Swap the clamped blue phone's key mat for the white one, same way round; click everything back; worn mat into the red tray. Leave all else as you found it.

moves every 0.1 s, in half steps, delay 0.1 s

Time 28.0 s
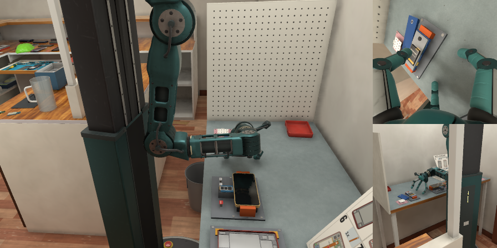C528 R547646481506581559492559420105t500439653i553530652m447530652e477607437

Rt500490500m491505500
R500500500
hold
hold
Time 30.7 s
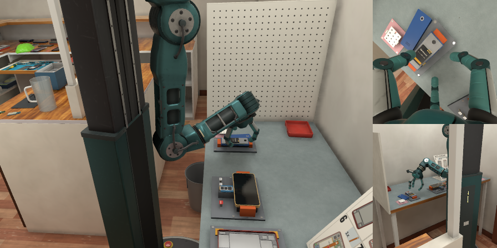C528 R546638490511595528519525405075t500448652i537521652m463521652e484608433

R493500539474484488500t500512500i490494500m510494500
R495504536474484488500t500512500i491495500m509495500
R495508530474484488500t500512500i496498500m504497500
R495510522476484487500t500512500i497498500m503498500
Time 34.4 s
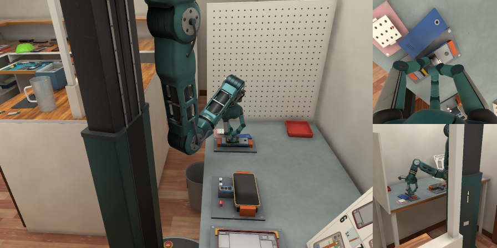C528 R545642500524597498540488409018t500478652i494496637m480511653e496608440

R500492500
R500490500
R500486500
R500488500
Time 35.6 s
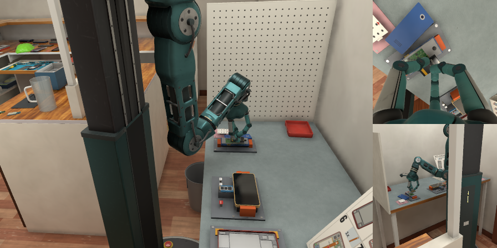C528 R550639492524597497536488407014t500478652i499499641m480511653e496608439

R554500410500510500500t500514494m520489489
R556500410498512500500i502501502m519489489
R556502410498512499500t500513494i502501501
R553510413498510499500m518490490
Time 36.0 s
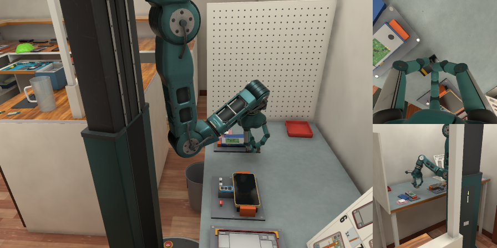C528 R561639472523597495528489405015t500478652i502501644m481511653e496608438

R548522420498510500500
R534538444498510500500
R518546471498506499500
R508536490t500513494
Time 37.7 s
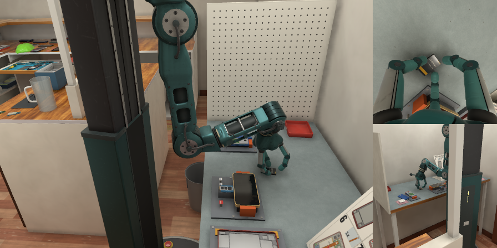C528 R571650456523597493521488403038t500472652i523514652m476514652e497608437

R498480500t500497500i503502500m497502500
R496468509t500492500i507504500m493504500
R493460520500496502500t500493500
R482464544500492502500
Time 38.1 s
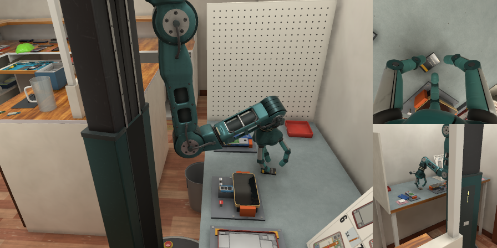C528 R570645458523597493521488403048t500467652i528516653m472516652e498608437

R473476566500490502500
R469488582500490502500
R468496586500490500500
R465500585502488500500
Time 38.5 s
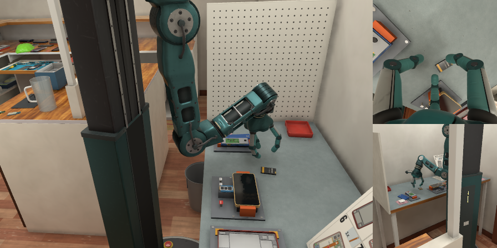C528 R563641475523597494529487405054t500465652i530518653m469518652e499608439

R465500585502488501500
R467500584502490501500
R468502580500490502500
R474506562500490502500
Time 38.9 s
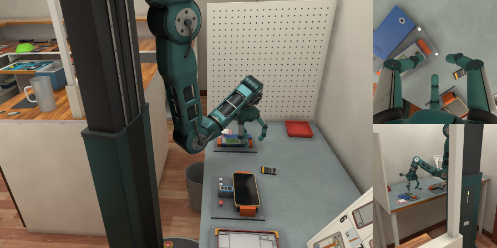C528 R556641494523597496537488408054t500465652i530518653m469518652e501607443

R483508541502494501500
R491514521
R497516505
R500512498
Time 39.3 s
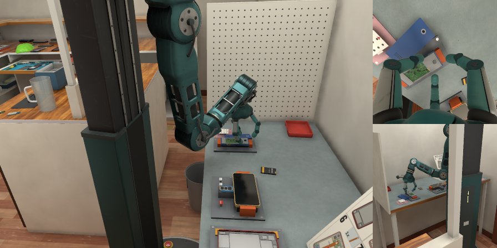C528 R554644500522597497540488409054t500465652i530518653m469518652e501607444

R502508500
R500504500500498500500
R500502500
hold
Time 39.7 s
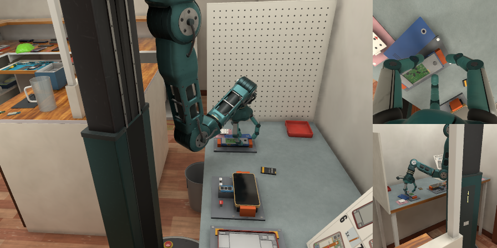C528 R554645500522597498540489409054t500465652i530518653m469518652e501607444

hold
hold
Rt500505500i495497500m505497500
Rt500511500i490494500m509495500
Rt500512500i489494500m510494500
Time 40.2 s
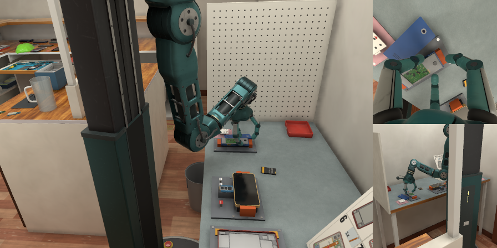C528 R554645499522597498540489409044t500470652i526515653m473516652e501607444

Rt500511500i490494500m510494500
Rt500507497i490494495m512493495
Rt500517491i480489487m524486486
Rt500525485i475485480m533481477
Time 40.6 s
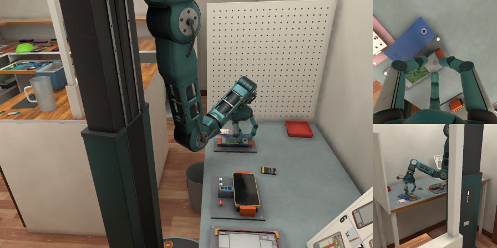C528 R554645499522597498540489409029t500474653i511507648m475514653e501607444

Ri481489486
Ri493496496
R500500500i502501504
R500498500
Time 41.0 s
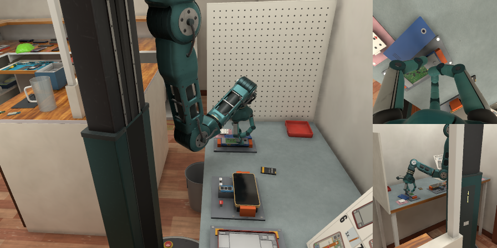C528 R554645499522597497540488409024t500474652i495497636m475514653e501607444

R500494500i502501502
R500492500i500500499
hold
R500496498
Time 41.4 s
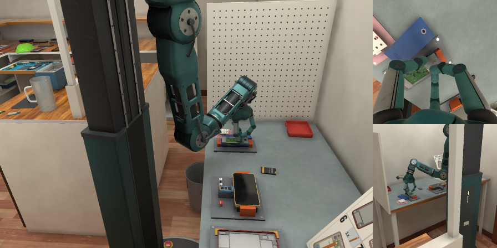C528 R554644499522597498540489409023t500474652i497498638m475514653e501607444

R500496500
R500496500
R500496500
R498496500
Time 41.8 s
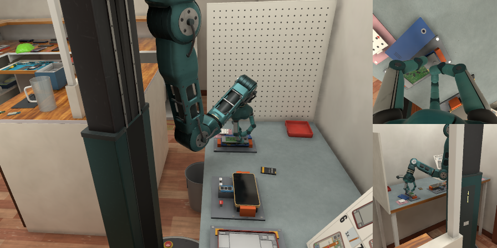C528 R554643499522597498540489409023t500474652i497498638m475514653e501607444

R498492500
R500488500
R502484500
R502488500
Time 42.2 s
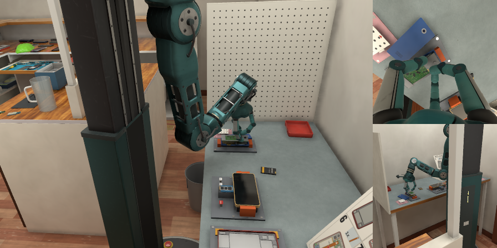C528 R554641499522597498540489409023t500474652i497498638m475514653e501607444

R500494500
hold
hold
hold
R509500512t500522489i503502503m529483482
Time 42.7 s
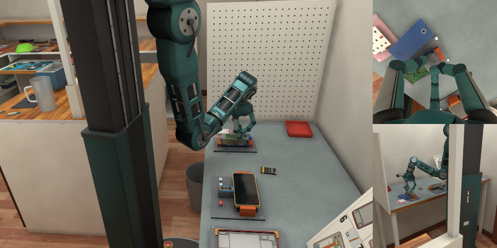C528 R554640499522597498540489409023t500474652i497498638m475514653e502607445

R521500526t500520491i506503505m527485485
R540500546t500518492i507504505m524486486
R555502563t500517493i506503504m523487488
R561510571t500516493i504502502m522488488
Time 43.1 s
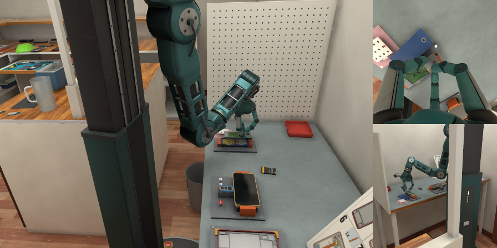C528 R558640505522597498540489409021t500473652i501501642m475514653e507606449

R558520568t500515494i503502502m521488489
R541534548m520488490
R521542526t500514494i502501501
R506536509m519489490
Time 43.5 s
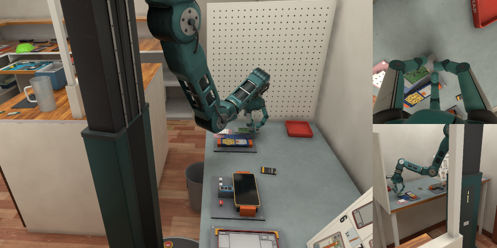C528 R570644519522598497540488409024t500473652i505503644m475514653e518600460

R500522502
R500512498
R500510498i501501500m518490491
Rt500509496i506504502m513493494
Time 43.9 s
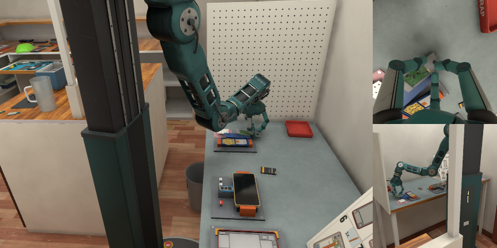C528 R571649520522597498540489409025t500473652i507504645m476514652e518600461

Rt500499499i516509506m502499498
Rt500493500i522512507m495503500
Rt500492501i518510505m493504501
Rt500491502m492505502
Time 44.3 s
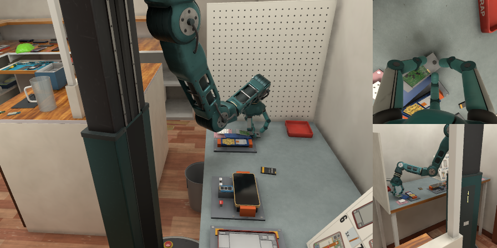C528 R571650520522597498540489409036t500471651i520511650m476514651e518600460

Rt500496501m496502501
Rt500499500
hold
R500500500t500501500
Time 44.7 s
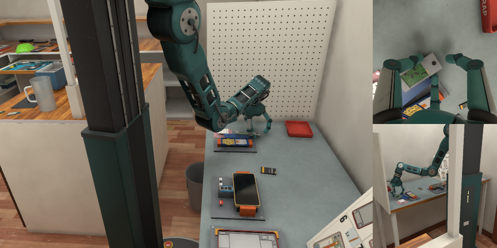C528 R571650520522597498540489409054t500464653i530517652m469518652e518600460

hold
hold
hold
R500492500
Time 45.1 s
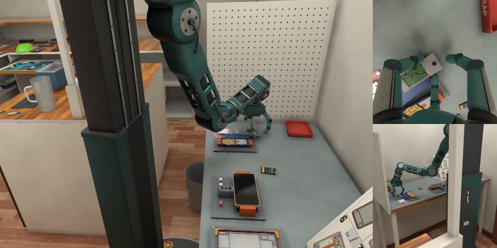C528 R571650520522597498540489409054t500465653i530517652m469518653e518600460

R498480499
R493464496500500494500
R481456488499500488500
R456460474498500482500m501500500
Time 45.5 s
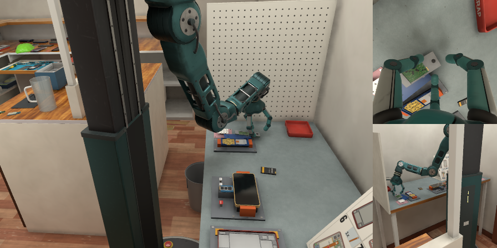C528 R570645519526597498540488409054t500465653i530517652m469518653e515601459

R435470461498502476500
R420486452498502474500
R416498451496500474500
R418502450495500472500
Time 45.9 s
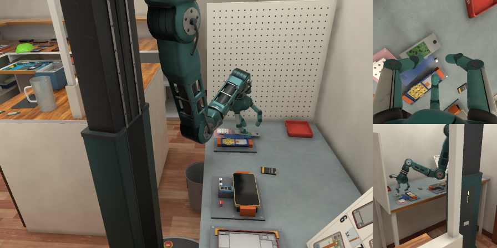C528 R558639512540592497537480409053t500465653i530517652m469518653e503606450

R422504453498500474500
R441512463499500480500
R461520475499500486500
R481520488498500492500
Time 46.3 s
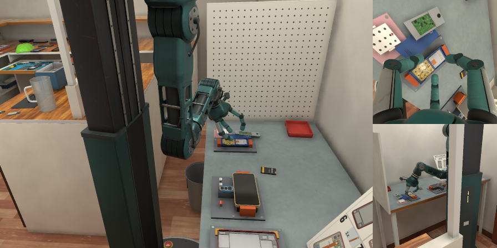C528 R541641501558582495532471410053t500465653i530517652m470518653e489608429

R495518497
R500514500
R500510500
hold
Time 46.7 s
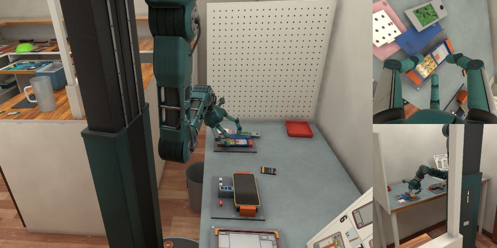C528 R540644501559580494532470410053t500465653i530517652m470518653e489608428

hold
hold
Rt500506500i496498500m505497500
Rt500511500i491495500m509495500
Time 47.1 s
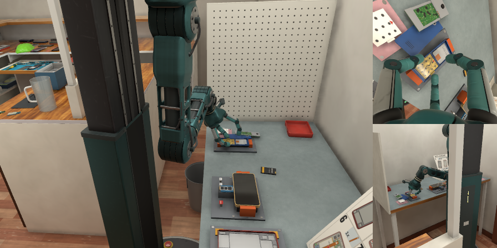C528 R540645501559580494532470410053t500465653i530517652m470518653e489607428

Rt500504499i496498499m504498499
Rt500506497i492495497m509495496
Rt500510496i489494495m514492494
Rt500511496m514492494
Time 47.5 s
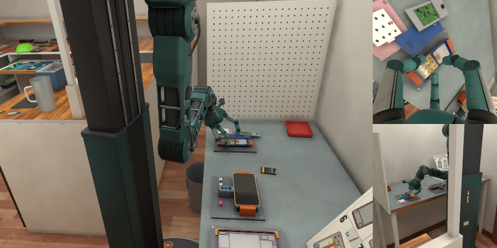C528 R540645501559580494532470410041t500470652i522513650m473515652e489607428

hold
hold
R500496502
R500490502
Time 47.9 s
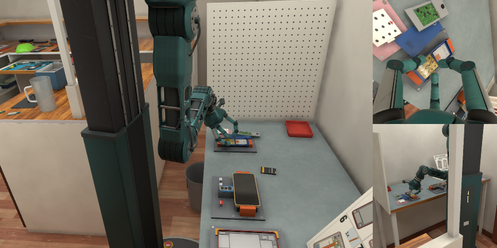C528 R540644501559580494532470410035t500470652i514508647m473515652e489607428

R500484500
R502482501
R518480506500498500500
R536478512500496498500
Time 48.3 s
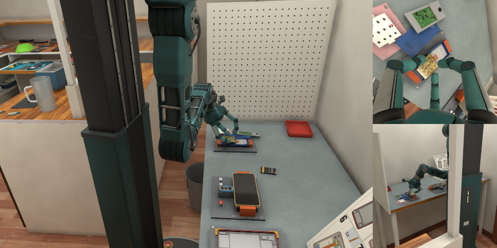C528 R540641501559580494532470410034t500470652i514508647m473515652e489608429

R561486522500492498500
R584496531501490498500
R595500534501488496500
R597500534501488496500
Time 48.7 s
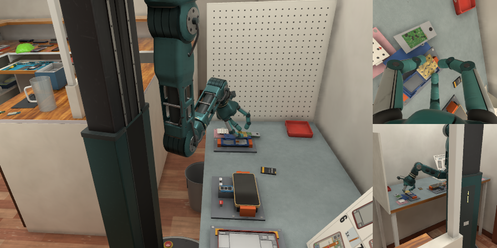C528 R556639506561579498537470412034t500470652i514508647m473515652e492608437

R595500534501488496500
R593498533501488496500
R593498533499490496500
R595500532499490496500
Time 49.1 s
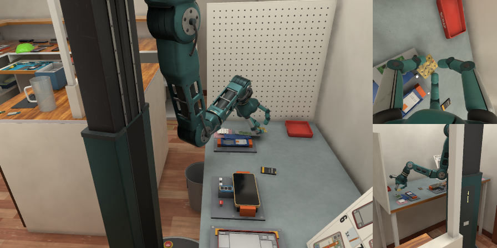C528 R577639514563577504544469416034t500470652i514508647m473515652e503606448

R595500534501488496500
R595500534501488498500
R595500532501488498500
R595498532501488496500
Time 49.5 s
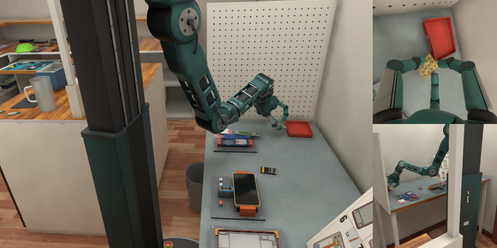C528 R601639522565576510551467420034t500470652i514508647m473515652e522599461

R593498533501488496500
R586500530501490496500
R565504523501492498500
R545508516502492500500
